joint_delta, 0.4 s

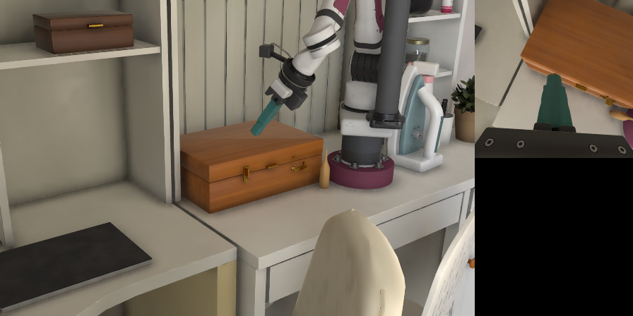R joints -69 16 120 -60 66 -74, 239 246 190, 51 -25 -82, -45 -89 -1, 0. Camera 111 1428 564, 13 -93 -35, -99 -15 2

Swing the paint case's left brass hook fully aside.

R488635439529545656501
